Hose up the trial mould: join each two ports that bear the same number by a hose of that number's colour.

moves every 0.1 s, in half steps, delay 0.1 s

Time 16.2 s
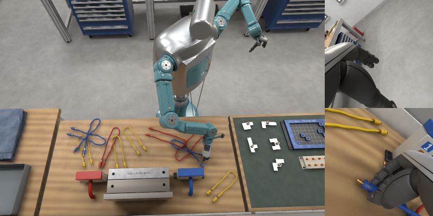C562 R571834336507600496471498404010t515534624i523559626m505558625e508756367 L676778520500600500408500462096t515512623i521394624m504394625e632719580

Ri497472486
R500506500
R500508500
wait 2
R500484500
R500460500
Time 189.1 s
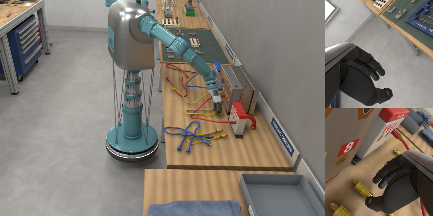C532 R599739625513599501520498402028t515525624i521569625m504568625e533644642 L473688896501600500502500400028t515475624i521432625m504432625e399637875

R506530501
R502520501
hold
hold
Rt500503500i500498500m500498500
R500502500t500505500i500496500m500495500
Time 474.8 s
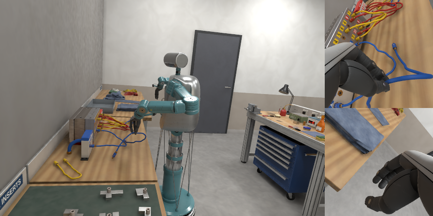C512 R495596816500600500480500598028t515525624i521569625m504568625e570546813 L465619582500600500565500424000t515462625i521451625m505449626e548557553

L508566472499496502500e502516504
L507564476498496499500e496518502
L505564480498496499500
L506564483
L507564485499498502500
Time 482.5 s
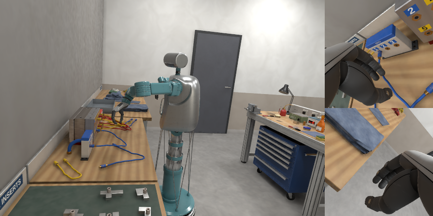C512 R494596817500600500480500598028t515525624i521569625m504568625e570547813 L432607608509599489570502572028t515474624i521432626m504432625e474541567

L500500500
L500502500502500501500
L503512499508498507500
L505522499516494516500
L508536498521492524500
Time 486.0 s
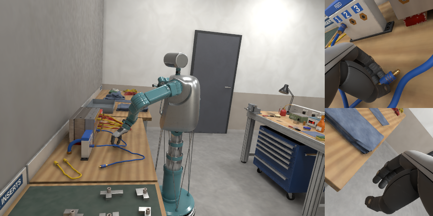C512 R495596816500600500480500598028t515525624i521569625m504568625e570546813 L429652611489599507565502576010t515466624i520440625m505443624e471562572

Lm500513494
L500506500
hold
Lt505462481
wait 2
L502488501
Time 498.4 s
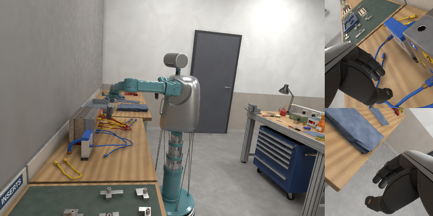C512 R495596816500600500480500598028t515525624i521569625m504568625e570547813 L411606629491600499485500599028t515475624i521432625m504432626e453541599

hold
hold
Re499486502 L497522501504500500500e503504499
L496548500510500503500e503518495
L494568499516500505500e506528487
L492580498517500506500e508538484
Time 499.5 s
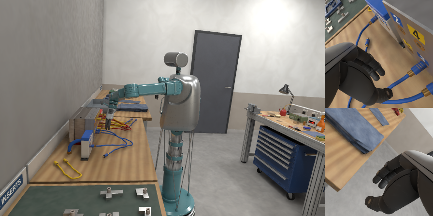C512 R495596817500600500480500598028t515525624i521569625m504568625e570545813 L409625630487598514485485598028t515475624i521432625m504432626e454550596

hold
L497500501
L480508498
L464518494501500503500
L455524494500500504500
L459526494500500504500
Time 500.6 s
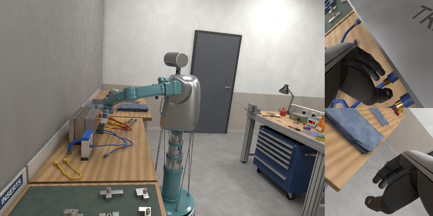C512 R495596816500600500480500598028t515525624i521569625m504568625e570545813 L398635628485598513485485598028t515475624i521432625m504432626e453557605

hold
hold
L500500500t500496500i500503500m500504500
Lt500494500i500505500m500506500
Lt500494500m500506500
Lt500495500i500505500m500506499
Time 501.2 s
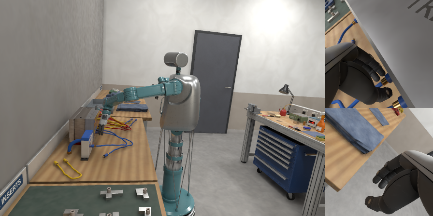C512 R495596816500600500480500598028t515525624i521569625m504568625e570545813 L397636628484598513485485598021t515471624i521435625m504436626e453557605

Lt500496500i500505500m500506499
Lt500496500i500505500m500506500
Lt500495500i500505500m500505500
Lt500495500i500505500m500505500
Lt500500499i500501500m500506500
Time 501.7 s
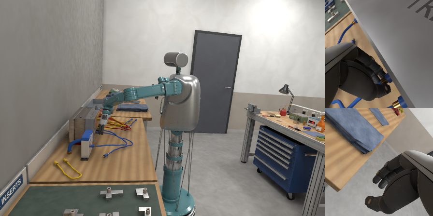C512 R495596816500600500480500598028t515525624i521569625m504568625e570545813 L398636628484598513485485598009t515466625i521441626m504444626e453557605

Lt500500499
Lt500497499i500502499m500502499
Lt502479494i499513496m500506496
Lt504464484i499523490m501511493
Lt506454474i498530484m501516491
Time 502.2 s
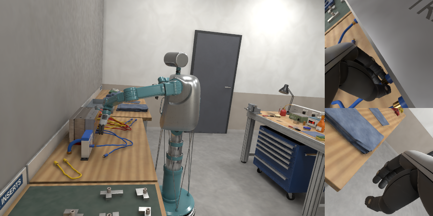C512 R495596816500600500480500598028t515525624i521569625m504568625e570545813 L398636628484598513485485598006t515465625i521443626m504446626e453557605

Lm501516491
hold
Lt505459477i498528485m499515492
Lt504465482i498524488m499513493
Lt503471488i498519492m498511495
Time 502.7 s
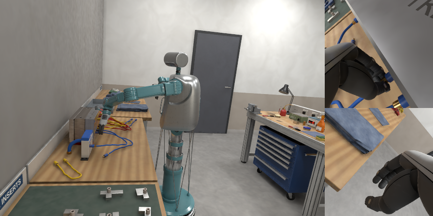C512 R495596816500600500480500598028t515525624i521569625m504568625e570545813 L398636628485598513485485598004t516464624i522444626m508446625e453558605

L496498500t503469486i498520491
L492496498501500498500
L488494493502498497500i503521491m500512494
L483490490501498494500t505464483i502524489m500513494
L478490489t506461479i501526486m501515492
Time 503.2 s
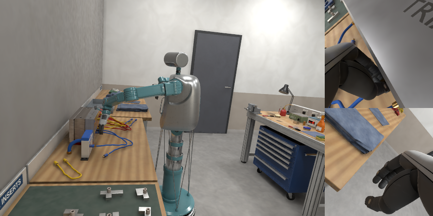C512 R495596817500600500480500598028t515525624i521569625m504568625e570545813 L397636628487598514485484598005t514464624i520444626m504446626e453558606

L479490492501498498500t507457475i498529484m502516491
L479490492t508455473i498530483m502517490
Lt508455474m503517491
hold
hold
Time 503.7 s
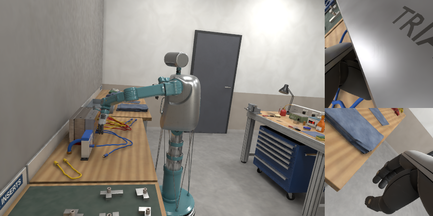C512 R495596817500600500480500598028t515525624i521569625m504568625e570545813 L397636628490598515484484597004t514464624i520445626m503446626e452558607

L487494494
L495496497499500502500
L501496498e500490496
L505498499500500500500e498490496
L507498500
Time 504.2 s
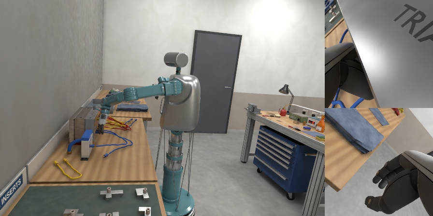C512 R494596816500600500480500598028t515525624i521569625m504568625e570545813 L397636628490598514484484597004t514464624i520445626m502446626e452557606

hold
hold
hold
L502498501t507458477i498526486m503514492
L502496501t504477490i500512494m502503496
L506474501497500501500t501502499i500494499m502490499
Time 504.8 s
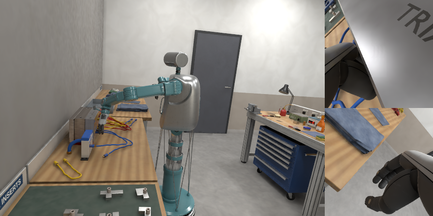C512 R494596816500600500480500598028t515525624i521569625m504568625e570545813 L397636628490598514484484597004t514465624i521445626m501447625e452557606

L516446505t501510500i500487500m502486500
L529418506491500499500t500512500i500487500m502486500
L543410507488502497500t500510501i500491501m501492501
L554404500483504497500m500498500
L568402485483508494500i499501500e511438458
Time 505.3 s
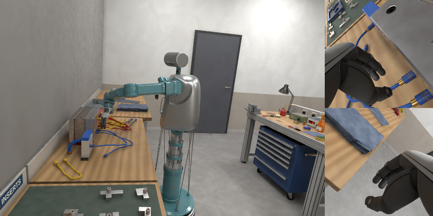C512 R495596816500600500480500598028t515525624i521569625m504568625e570545813 L404619628490599508485491598029t515475624i522431626m505431625e453546599

L579418454485516493500e528426435
L585440425491524495500t500499500e548442405
Re499498502 L586462404497528493500e568464387
L585478395498530492500
L582480395499532495500
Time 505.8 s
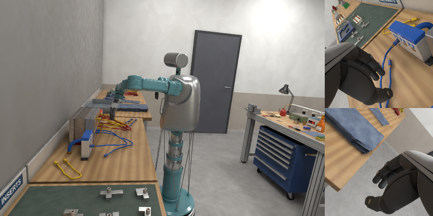C512 R494596816500600500480500598028t515525624i521569625m504568625e570545813 L425601611494600500503500600028t515475625i521432626m504432625e467534575

L585486395499534495500
L582486395499532495500
L582488395499532495500
L579488396499532495500
L574490400499530495500
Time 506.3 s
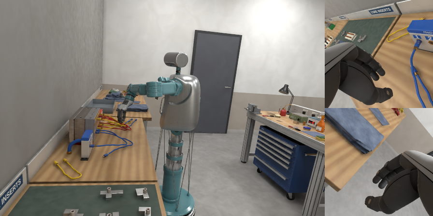C512 R494596816500600500480500598028t515525624i521569625m504568625e570545813 L446598584498600501533500594028t515474625i521432626m504432625e507543550

L558492416498524496500
L538494437498518499500
L519498465
L506500487498502499500
hold
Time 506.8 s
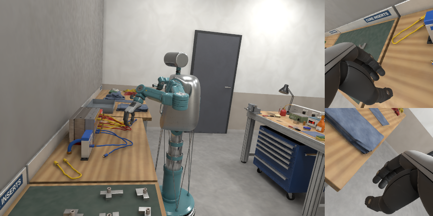C512 R495596816500600500480500598028t515525624i521569625m504568625e570545813 L457596567499600500548500588028t515474625i521432626m504432625e531551549

hold
hold
B500503505
B500510513
B500518523
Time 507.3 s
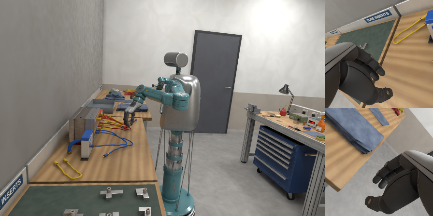C512 R493596816500600500479500598028t515525624i521569625m504568625e568545812 L458596566500600499547501588028t515474625i521432626m504432625e533551547

B501526532
L500502496 B501533541
B500539550
B499545557
B499550563
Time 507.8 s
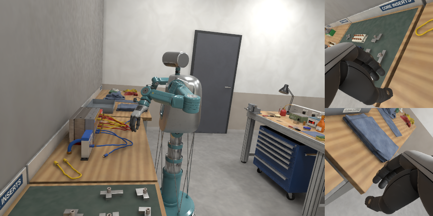C512 R471596789500600500464500593028t515525624i521569625m504568625e544545795 L474596537500600499533501594028t515474625i521432626m504432625e553551528

B498554568
B498557573
B498560577
B498562579
B498563580
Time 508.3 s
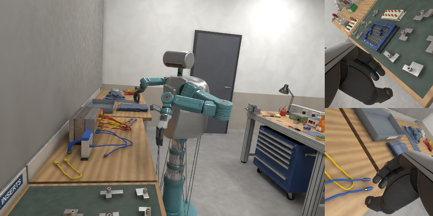C512 R444596735500600500440500580028t515525624i521569625m504568625e511545759 L515596493500600499506501600028t515474625i521432626m504432625e594551505

B498563580
B498562580
B497561577
B498558573
B499554569
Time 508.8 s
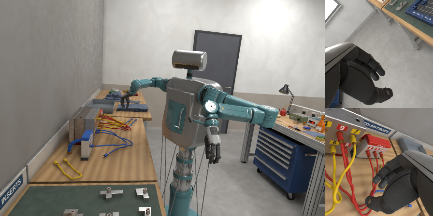C512 R431596668501600500419500559028t515525624i521569625m504568625e488545712 L571596458500600500476500597028t515474625i521432626m504432625e642551494

B499549564
B499545557
B499539549
B500533542
B500526533
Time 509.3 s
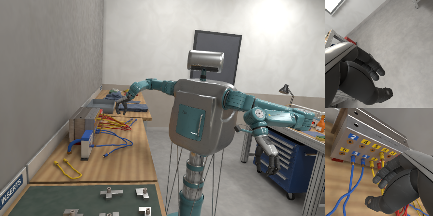C512 R435596619500600500408500540028t515525624i521569625m504568625e481545677 L618596445500600500456500590028t515474625i521432626m504432625e677551495

B500518524
B500511514
hold
hold
hold
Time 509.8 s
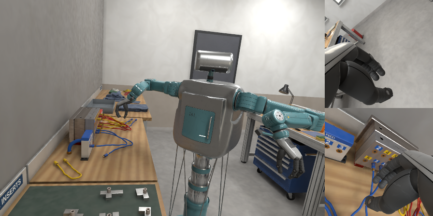C512 R438596606500600500406500534028t515525624i521569625m504568625e481545668 L631596443500600500450500587028t515474625i521432626m504432625e685551496

hold
hold
hold
hold
R498502496
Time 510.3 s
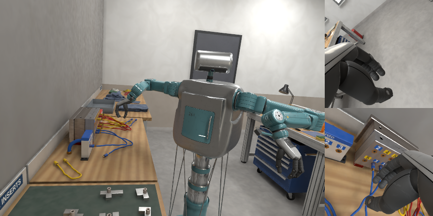C512 R438596606500600500406500534028t515525624i521569625m504568625e481545669 L631596443500600500450501587028t515474625i521432626m504432625e685551496

R490508478497502501500
R480518453496504502500
R469528428495504504500
R463534410492506505500
R461534406492506505500
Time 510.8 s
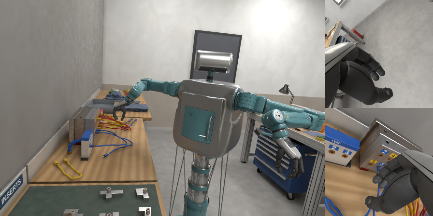C512 R433600595498600497407500536028t515525624i521569625m504568625e468544656 L631596443500600499450501587028t515474625i521432626m504432625e685551496

R463532410492506505500
R471526429493504503500
R481518451495504504500
R489508475
hold
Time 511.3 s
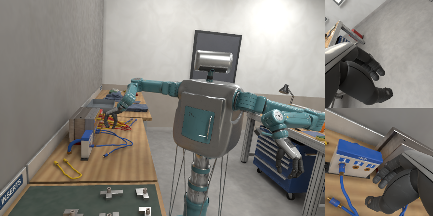C512 R425607576495600492409498541028t515525624i521569625m504568625e458544640 L631596443500600500450501587028t515474625i521432626m504432625e685551496

R500500500
hold
hold
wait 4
R518508478i500499500
R532520459t500507499i500495499m500498500
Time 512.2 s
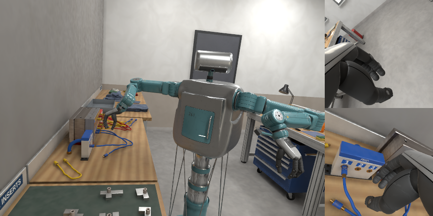C512 R426608574494599492409498541028t515525624i521569625m504568625e457545639 L631596443500600499450501587028t515474625i521432626m504432625e685551496

R530546462t500501500i500499500m500500501e481506454
R516572477t500508499i500494499m500497500
R506586490t500498501i500502501m500500501
R504592498
R502592501m500501500
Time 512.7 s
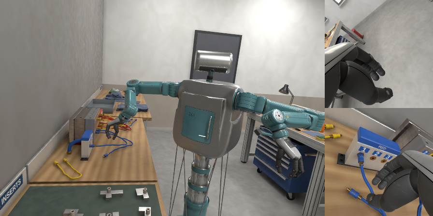C512 R431626568494600492409498541023t515528624i521566626m504567626e454549628 L631596443500600499450501587028t515474625i521432626m504432625e685551496

R500590500i500501500
R497584501e497528470
R493572503e498522473
R482548510
R471528517
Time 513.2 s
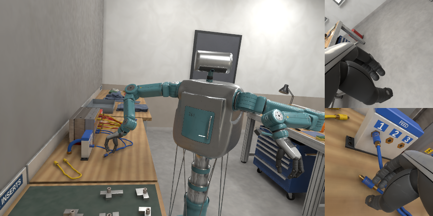C512 R429645569494599492409498541025t515527625i521567626m505568625e453556622 L631596443500600500450501587028t515474625i521432626m504432625e685551496

R466518517
R470520515m499501500
R482526510
R493530508
R498526508t500506500i500495500m499497501
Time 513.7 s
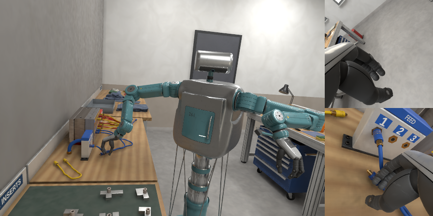C512 R423650571493599492409497540024t515527625i521566625m505565624e453558621 L631596443500600500450500587028t515474625i521432626m504432625e685551496

R499520509500500496500
Ri500495500
Rt500505500i500495500m500497501
Rt500505500i500495500m500497501
Rt500505500i500495500m499496501
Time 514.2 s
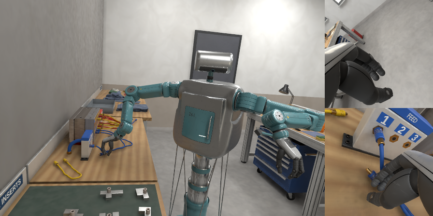C512 R423650571492599492408496540009t515534625i521558626m505560625e453558621 L631596443500600500450500587028t515474625i521432626m504432625e685551496

Rt500505500i500495500m499496500
Rt500505500i500495500m499495500
Rt500505500i500494500m500495500
Rt500506500i500494499m500496500
Rt500506500i500494499m500496501
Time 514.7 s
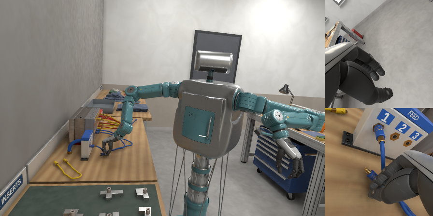C512 R423651571493599492408497540000t515541625i521552626m505551624e453559621 L631596443500600500450501587028t515474625i521432626m504432625e685551496

R502508501t500506499m500497501
R500510500t500506499m500497501
R500510500t500508497i499495498m500500499
Rt502524491i498485494m500495497
Rt505540481i496476487m501489494
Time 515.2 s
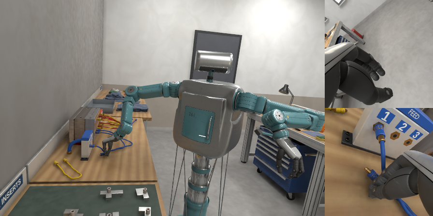C512 R423652571494599492409498540000t514541626i520549625m505548624e453559621 L631596443500600499450501587028t515474625i521432626m504432625e685551496

R501510503t507546475i497471484m501487493
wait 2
Rt508542476i496473484
Rm502489493
hold
R498508503
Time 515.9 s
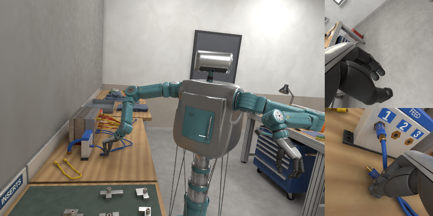C512 R423652571494599492408498540000t513546624i522548625m503546624e453559621 L631596443500600500450501587028t515474625i521432626m504432625e685551496

Rt507539478i496475486m502491494
Rt505521490i498492496m500501498
Rt502492499i500511501m500515501
Rt502481500i500518501m500518502
Rt501479501i501517501m500518502
Rt501481501i500517500m500518501
Rt500484501i500514499m501516501
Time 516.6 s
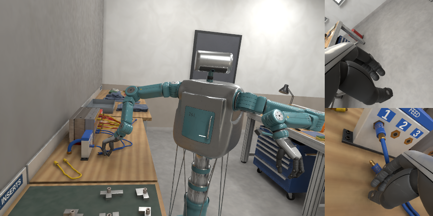C512 R424652572494600492409498541015t515533624i521563626m503564624e454559621 L631596443500600499450501587028t515474625i521432626m504432625e685551496

Rt500486501i499512499m502513501
Rt500486501m503509501
Rt500491501i500509500m503509501
Rt500506500i500498500m500500501
Rt501520496i500487498m500493500
